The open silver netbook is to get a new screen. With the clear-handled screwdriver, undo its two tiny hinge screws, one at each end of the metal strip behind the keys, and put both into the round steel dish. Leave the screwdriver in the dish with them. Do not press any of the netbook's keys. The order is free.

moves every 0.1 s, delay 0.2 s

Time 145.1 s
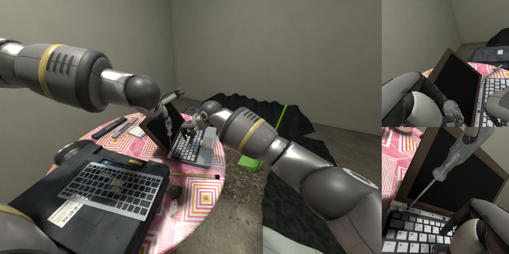C538 R496594353500600500429500570007t513525605i513553606m506537562r492534555l482533550e563555278 L477565347528595516541504409007t518476605i514450605m505462552r491464547l482465543e399506301

L500502501500519499500
L500502501500518500500
L500502501500518500500t497483494
L499501501499519500500
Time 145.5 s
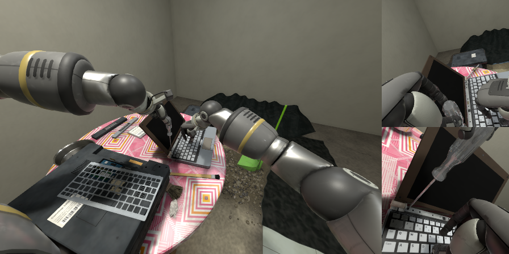C538 R496594353500600500429500570007t513525605i513553606m506537562r492534555l482533550e563555278 L477565348532594508513504401007t518476604i514450605m505462552r491464547l482465543e391511296

L499501502499519500500
L500502502500519500500
L501501501500519500500
L500501501499518500500
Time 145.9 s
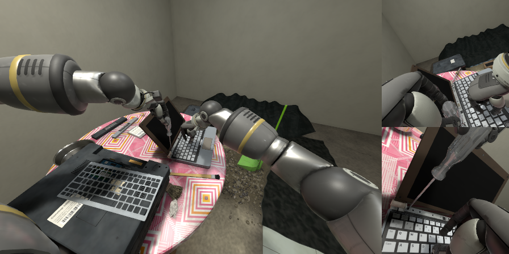C538 R496594353500600500429500570007t513525605i513553606m506537562r492534555l482533550e563555278 L477565348533595498484504401007t515476604i514449605m505462552r491464547l482465543e387515292

L500502501499518500500
L500502501500519500500
L500501501500519500500
L500501501499519500500
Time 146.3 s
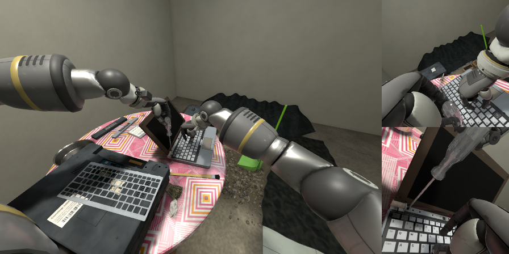C538 R496594353500600500429500570007t513525605i513553606m506537562r492534555l482533550e563555278 L477565348531595489456504410007t515476604i514449605m505462552r491464547l482465543e386516291

L501502501499519500500
L501502501500519500500
L501501501500518500500
L501501501500512500500
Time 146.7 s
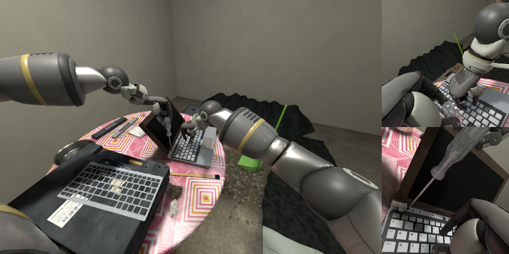C538 R496594353500600500429500570007t513525605i513553606m506537562r492534555l482533550e563555278 L477565348527594481433504426007t515476604i514449605m505462552r491464547l482465543e388515293

L500501500500505500500
hold
hold
hold
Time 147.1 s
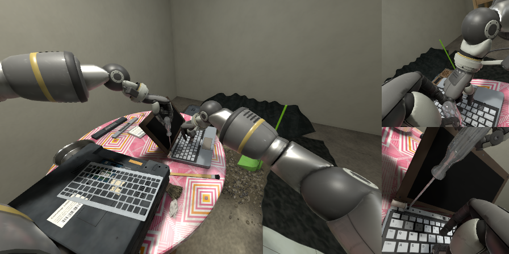C538 R496594353500600500429500570007t513525605i513553606m506537562r492534555l482533550e563555278 L477565348525594478425504434007t514476604i514449605m505462552r491464547l482465543e389515294

hold
L501501500
L501501500500506501500
L501501500500514501500
L501501501499518500500
L501500501499518499500
L501500501500518500500
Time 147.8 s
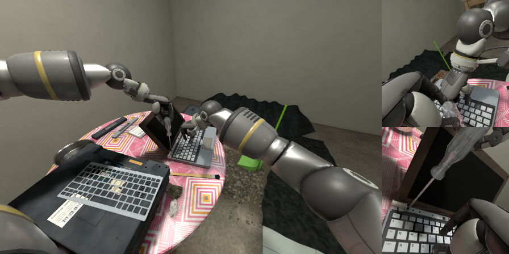C538 R496594353500600500429500570007t513525605i513553606m506537562r492534555l482533550e563555278 L477565348520595475417503445007t514476604i514449605m505462552r491464547l482465543e391514297

L501501500500518500500
L501501500500518500500
L501501500500518500500
L501501501500518500500
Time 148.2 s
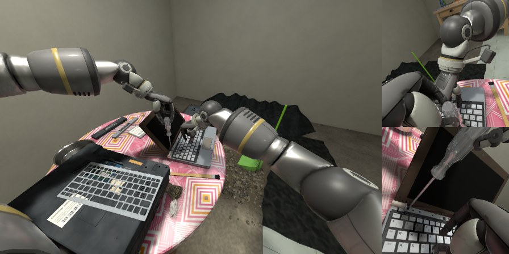C538 R496594353500600500429500570007t513525605i513553606m506537562r492534555l482533550e563555278 L478565348513594469405503470007t514476604i514449605m505462552r491464547l482465543e396514302

L501501500500518500500
L501501500500518500500
L501501500500518500500
L501501500500517500500
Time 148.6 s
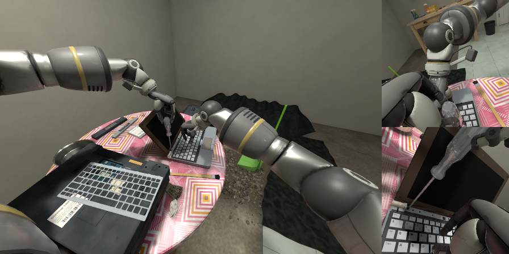C538 R496594353500600500429500570007t513525605i513553606m506537562r492534555l482533550e563555278 L478565348504594467400504497007t514476604i514449605m505462552r491464547l482465543e403514307

L501501500500517500500
L501500500500518500500
L501501500500518500500
L501501500500518500500
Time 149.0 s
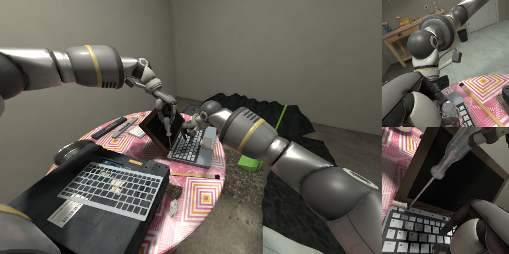C538 R496594353500600500429500570007t513525605i513553606m506537562r492534555l482533550e563555278 L478565348496594467403504524007t514476604i514449605m505462552r491464547l482465543e411514312

L501501499500518500500
L501501499500518501500
L500501500500518501500
L501501500500517500500
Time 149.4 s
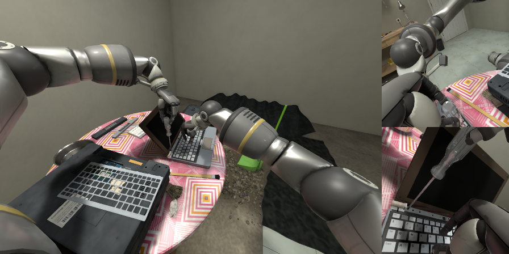C538 R496594353500600500429500570007t513525605i513553606m506537562r492534555l482533550e563555278 L478565347487594470414504550007t514476604i514449605m505462552r491464547l482465543e419514316

L501501499500517500500
L500501499500518500500
L500501500500518500500
L501501499500518500500
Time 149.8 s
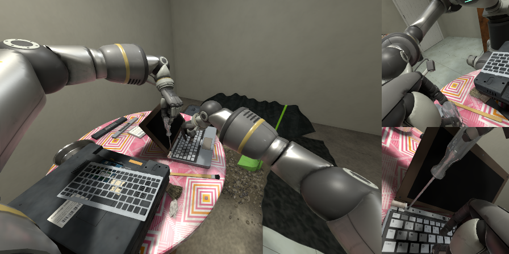C538 R496594353500600500429500570007t513525605i513553606m506537562r492534555l482533550e563555278 L478565347479594474430504572007t514476604i514449605m505462552r491464547l482465543e426514319

L501501499500517500500
L500501500500512501500
hold
hold
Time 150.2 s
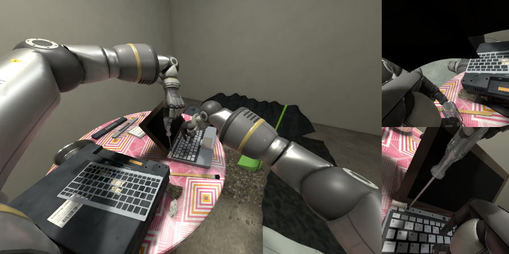C538 R496594353500600500429500570007t513525605i513553606m506537562r492534555l482533550e563555278 L478565347474594480451505587007t514476604i514449605m505462552r491464547l482465543e432514320

hold
L500502500
L500503500501499499500
L499503500501493499500
L499503501500486500500
